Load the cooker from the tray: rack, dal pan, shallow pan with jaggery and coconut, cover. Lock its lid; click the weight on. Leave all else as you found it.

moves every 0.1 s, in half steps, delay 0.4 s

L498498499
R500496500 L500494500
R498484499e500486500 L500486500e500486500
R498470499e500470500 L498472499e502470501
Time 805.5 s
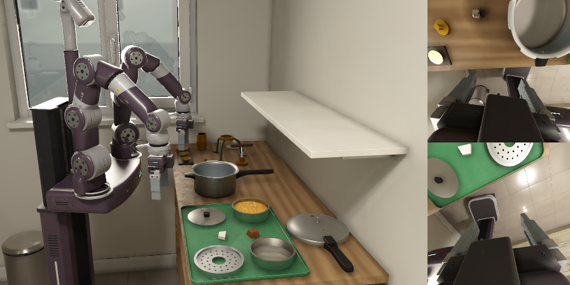C517 R458633552500600501491501400094e404538574 L465641698500600500491500400094e418538677

R498458499e500458500 L498458499e500458500
R498448499e497456501 L498448499e496456499
R498446499e495456502 L500446500e494456498
R497452501e497458501 L500450500e496458499
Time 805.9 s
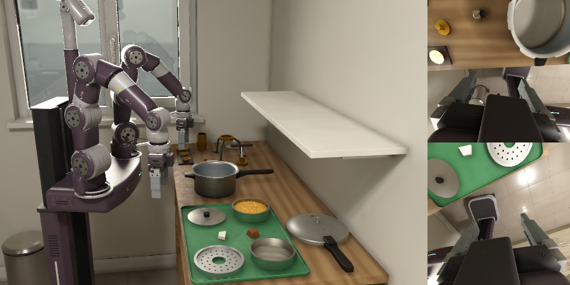C517 R458630552500600501491501400094e404537575 L465639698500600500491500400094e417537677

R499458502e500458500 L500456500e500458500
R500458500e503458499 L498458499e502458501
R501458498e503458499 L498460499e502458501
R498460499e500458500 L498460499e502458501
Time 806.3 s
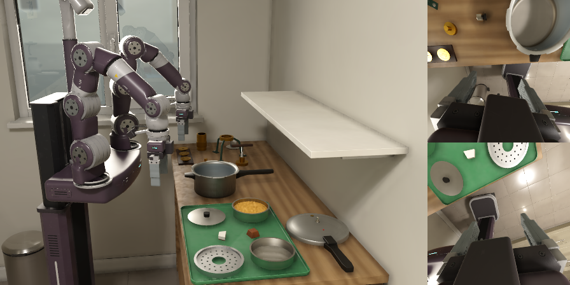C517 R458619552500600501491501400094e403526575 L465627698500600500491500400094e417526676

R498458499e500458500 L499458502e500458500
R498456499e500458500 L499456502e500458500
R498458499e500458500 L498458499e500458500
R500460500e500458500 L498458499e502458501
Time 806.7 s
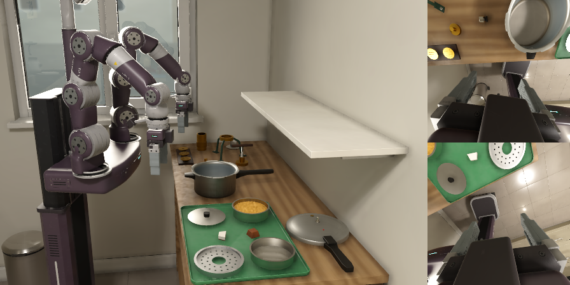C517 R458611552500600501491501400094e403519575 L465620698500600500491500400094e417519676

R499466502e505458498 L500464500e506458502
R499476502e505466498 L500476500e509468503
hold
hold
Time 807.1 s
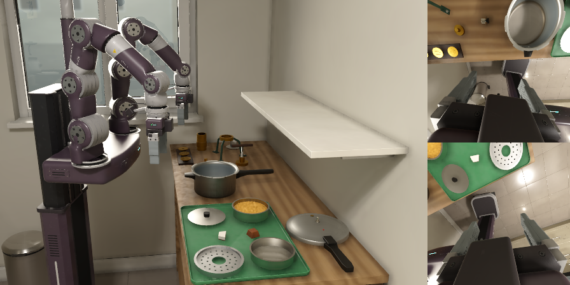C517 R458602552500600501491501400094e403510575 L465611698500600500491500400094e417510677

hold
hold
hold
B501499502
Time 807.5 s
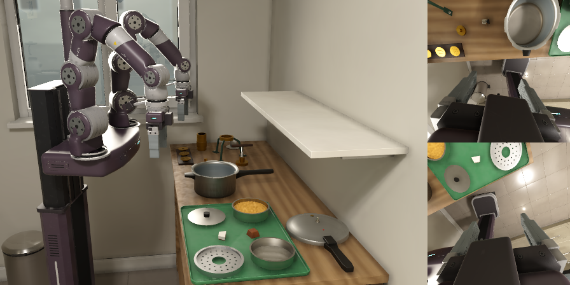C517 R458599552500600501491501400094e404504574 L465607698500600500491500400094e418504677

B503497513
B508492531
B512488548
B515485558
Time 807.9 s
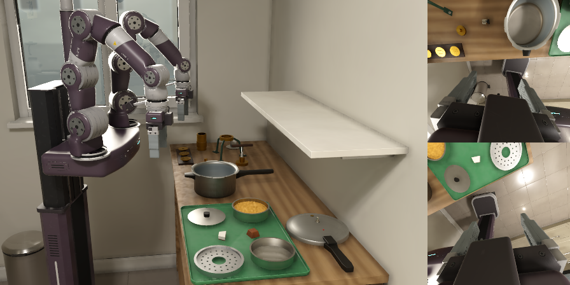C517 R458599552500600501491501400094e404504574 L465607698500600500491500400094e418504677

B516485562
B515486558
B512489546
B507493528
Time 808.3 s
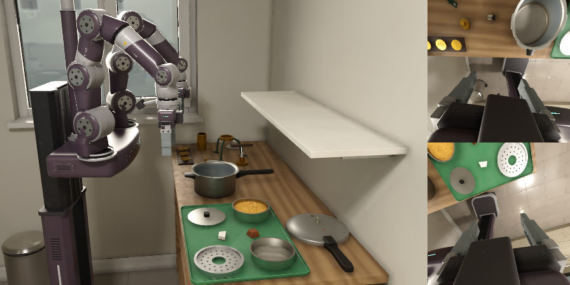C517 R468598557500600500501500400094e411504573 L461607702500600500501500400094e416504676

hold
hold
hold
R498498499
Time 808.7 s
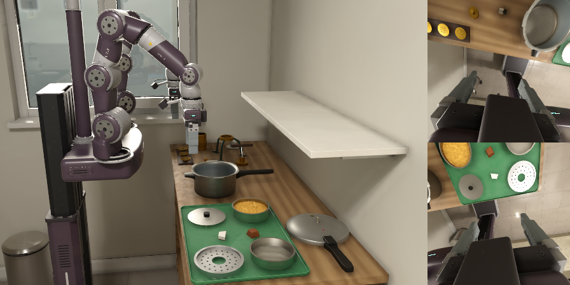C517 R485599564500600501517501401094e426504571 L454607707500600500517500401094e413504674

hold
hold
hold
hold
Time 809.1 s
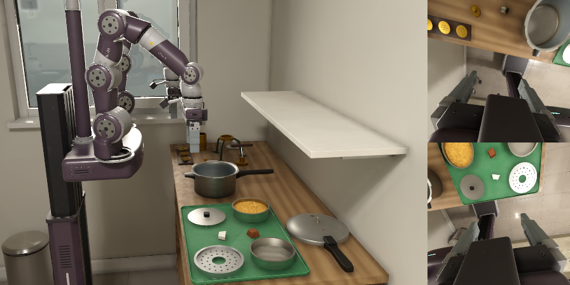C517 R484598564500600501517500401094e426504572 L453607707500600500517500401094e413504674

hold
R503516491500500500494 L511514504
R511538481500500500481 L526534509
R519560469 L543554515
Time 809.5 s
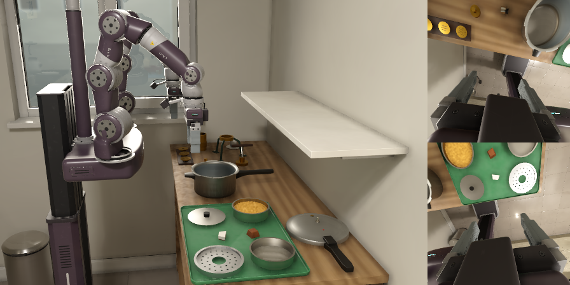C517 R485599564500600501517501401094e426504571 L454607707500600500517500401094e413504674

R524576462500500500487 L555568517500498500500
R526586456 L561578519
R527588454498500499487 L562580522
R525588452e584540459 L562580522
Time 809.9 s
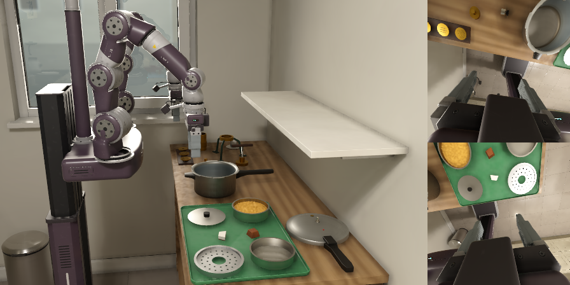C517 R486606560500600501517501401075e433505570 L458613709499600500517500401094e420506679

R523586451499500497487e581546456 L560578521
R525588454e575554454 L557576520501498496500
R525590454499502497487e571562455 L551570518
R525586452e566566455 L540552514
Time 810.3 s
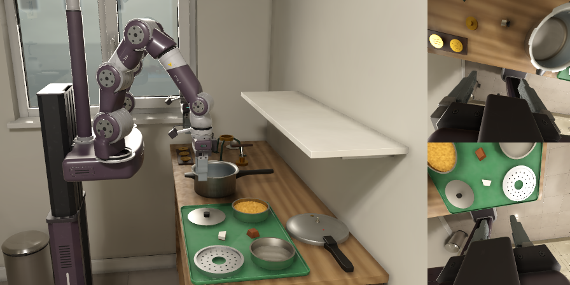C517 R493625551499600501517501401049e451513563 L472630713499600499518500402094e439516690

R523584451498500499487 L526532509
R523586453 L513516505
R525586454499500497490
R523582457
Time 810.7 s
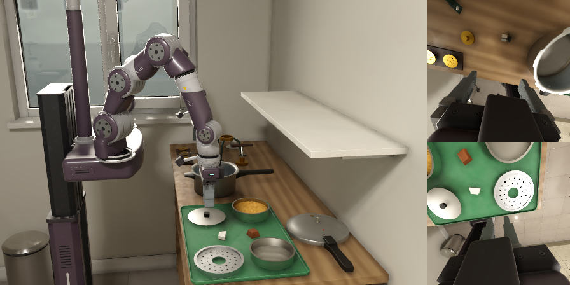C517 R498643541500600501516501401023e466525553 L482645717499600499519500402094e451529697

R519574464
R512558477
R505540491
R501522498
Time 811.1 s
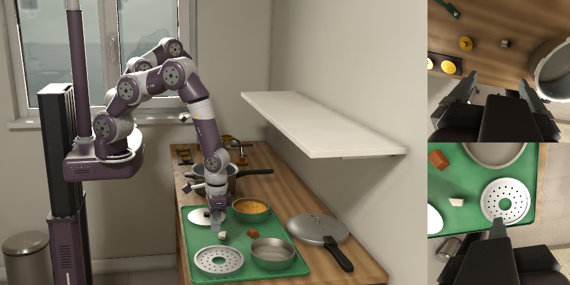C517 R504662532500600501516501401000e477541544 L484647718500600500519500402094e453531698

R497512501
R497506501
hold
hold
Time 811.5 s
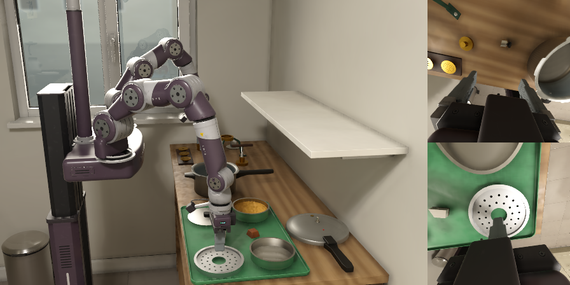C517 R506671529500600500516500401000e480550541 L484647718500600500519500402094e453531698

hold
hold
hold
R496496501 L496496501
hold
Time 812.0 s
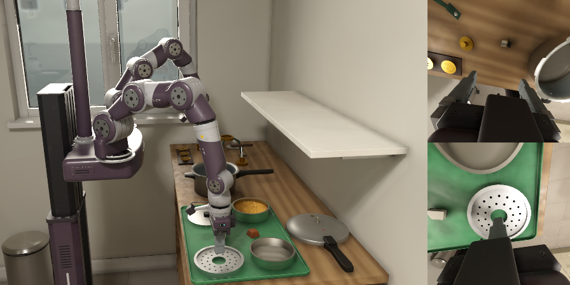C517 R506673529500600500516500401000e480551541 L484647718500600500519500402094e453531698

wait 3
R500514500
R500530500
R500532500
R498526499
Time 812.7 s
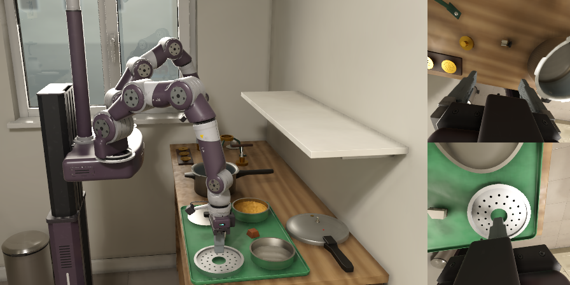C517 R505672529500600500516500401000e480550541 L484647718500600500519500402094e452530698

R498520499
R498516499
R498510499
R500504500500500500517
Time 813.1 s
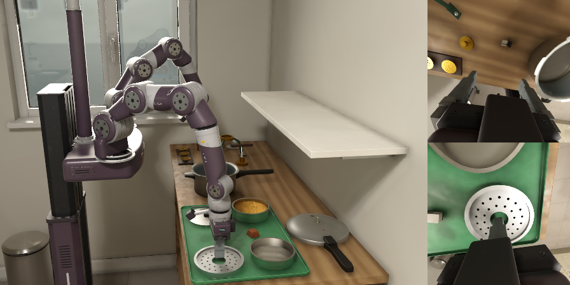C517 R506678529500600500516500401000e482556540 L484647718500600500519500402094e452530698

hold
hold
hold
hold
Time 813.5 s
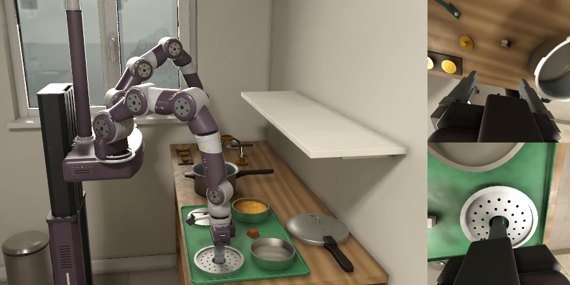C517 R505681529500600500516500401000e483558540 L484647718500600500519500402094e452530698

R497498501
R497500501
hold
R497494501
R496476501
R497454508
R496442537
R495440568
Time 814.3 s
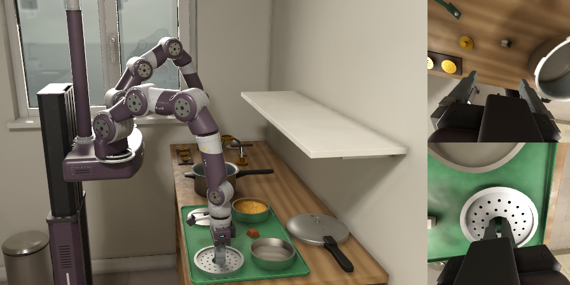C517 R506681529500600500516500401014e483558540 L484647718500600500519500402094e452530698

R496452592
R497466605
R497472611
R497472611
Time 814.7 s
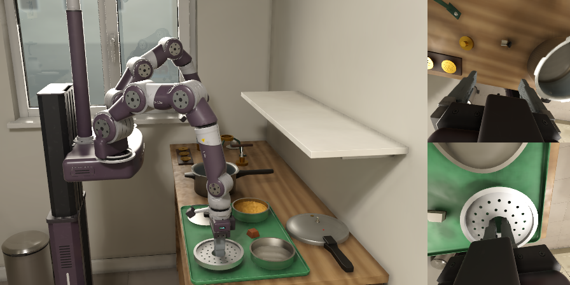C517 R505672534500600500516500401014e481548546 L484647718500600500519500402094e452530698

R495474611
R495474611
R495472611
R499472612
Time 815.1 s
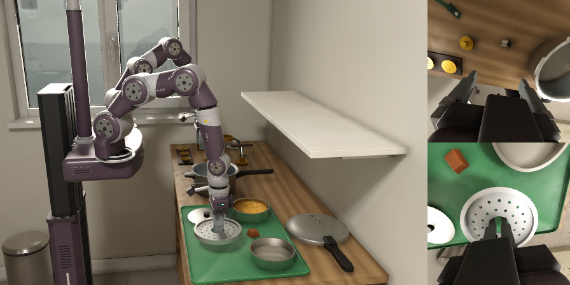C517 R505665555500600499516499401014e481541562 L484647718500600500519500402094e452530698

R497474611
R497474611
R497472611
R497472611
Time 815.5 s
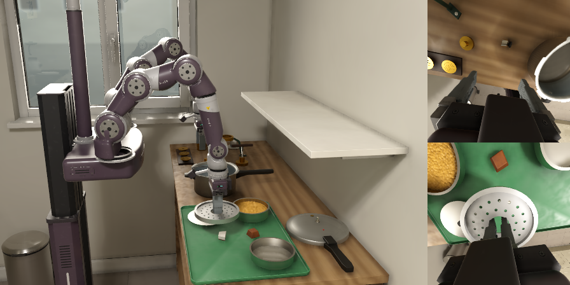C517 R504660576500600499516499401014e479537575 L484647718500600500519500402094e452530698

R497476611
R497480611
R499486612
R499490614
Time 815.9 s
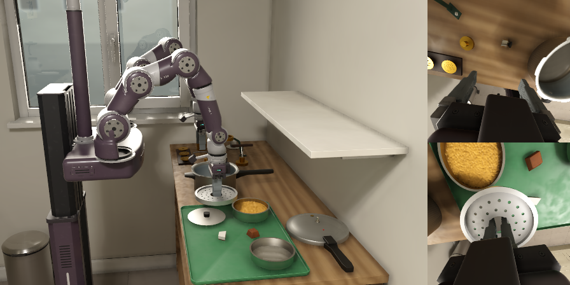C517 R503655599500600499516499401014e475534590 L484647718500600500519500402094e452530698

R499494614
R499496614
R499498612
R499500612
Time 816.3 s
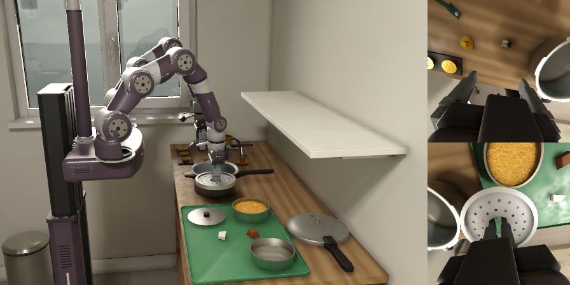C517 R503651622500600500516500401014e470534603 L484647718500600500519500402094e452530698

R498500609501500498500
R499500601
R498498578
R499498552
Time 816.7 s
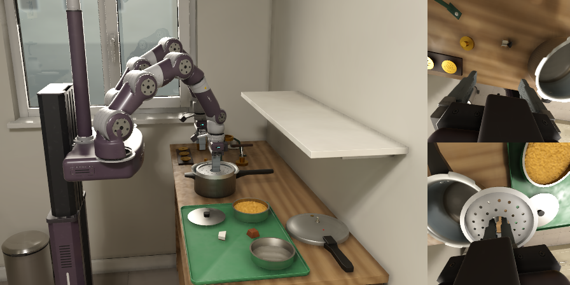C517 R502650646500600499516500401014e468540616 L484647718500600500519500402094e452530698

R500502525
R498508506
hold
hold
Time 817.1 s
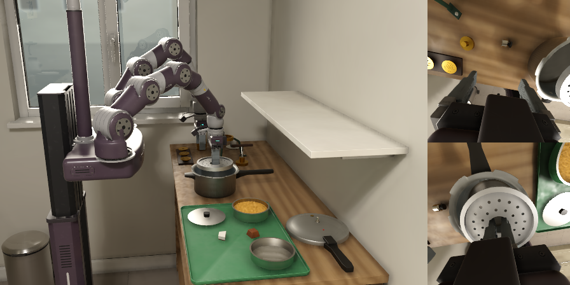C517 R501650668500600499516499401014e465550627 L484647718500600500519500402094e452530697

hold
hold
hold
R499498496
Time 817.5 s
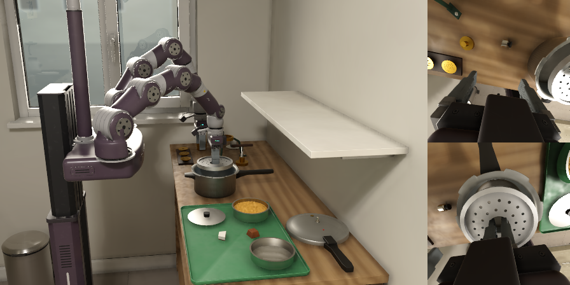C517 R501652670500600500516500401014e466552628 L484647718500600500519500402094e452530697

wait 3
R497514497
R499534497
R499550497
R499558497
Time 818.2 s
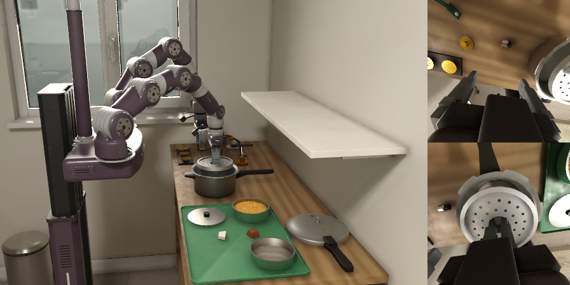C517 R502652670500600500516500401014e466552628 L484647718500600500519500402094e452530697

R497562497
R499560497
R499558497
R499556497
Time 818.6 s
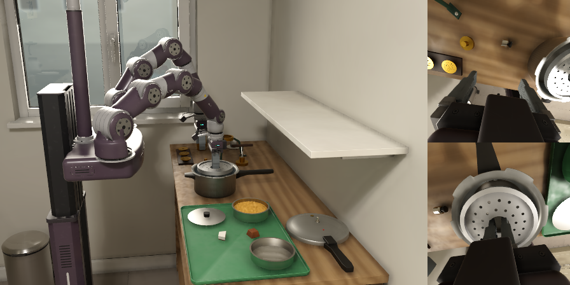C517 R502660670500600499516499401014e467559630 L484647718500600500519500402094e452530697

R499546497
R498532499
R498522499
R499516497
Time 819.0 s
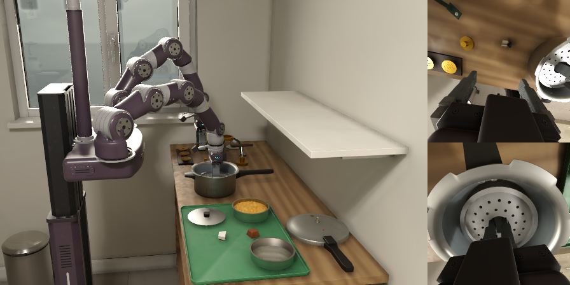C517 R502673670500600499516499401014e469569631 L484647718500600500519500402094e452530697

hold
R497500497
hold
hold
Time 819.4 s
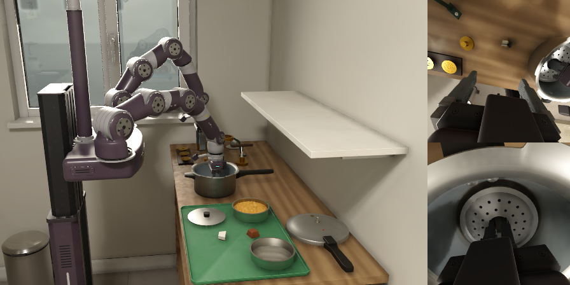C517 R502681670500600500516500401014e469575632 L484647718500600500519500402094e452530697

R499498497500500500495
hold
R499498497500500500497
hold
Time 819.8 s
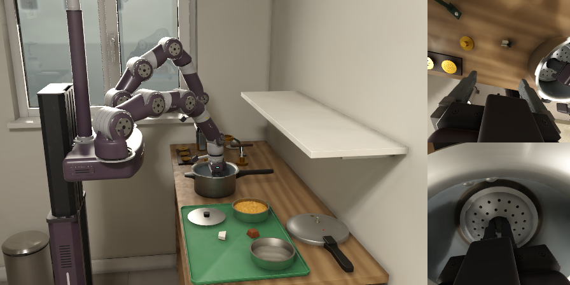C517 R502681670500600500516500401014e469575632 L484647718500600500519500402094e452530697

R498498499500500500508
hold
R499494497
R499480497
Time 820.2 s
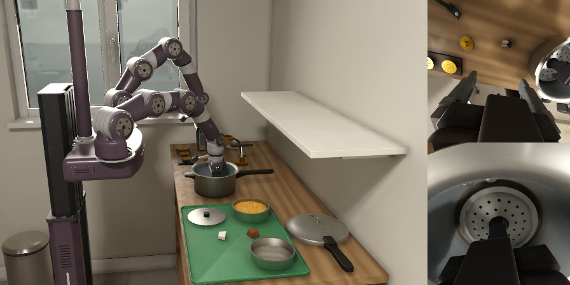C517 R502681670500600500516500401000e469575632 L484647718500600500519500402094e452530697

R499460497 L499498496500500500496
R497438497 L507498479
R497420497 L517500457500500500491
R499404497 L530502432
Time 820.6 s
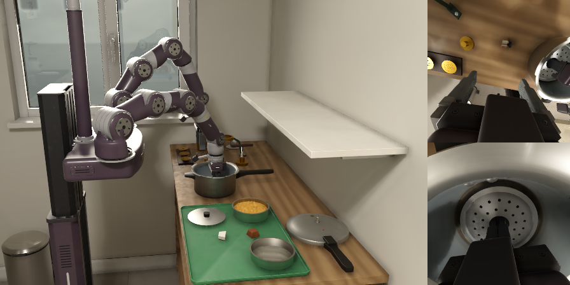C517 R502681670500600500516500401006e469575632 L484647718500600500519500402094e452530697

R501398490500500500505 L540502415501500498491
R512410466 L546502404
R525432441500500500506 L547502402500500500492
R535464417 L547504400
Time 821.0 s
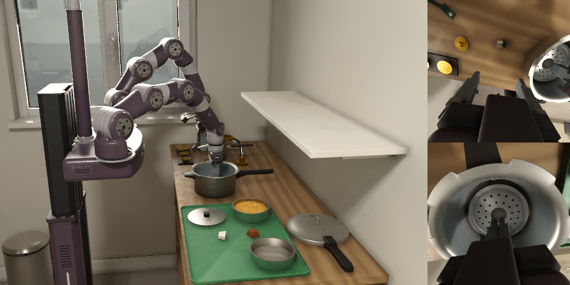C517 R502665670500600500516500401006e468560630 L488648711500600500519500402081e455531693

R542490404499500502506 L549504401499500497491
R544502399 L549504401
R544504399498498499503 L547502402498500499491
R544506399 L547502402
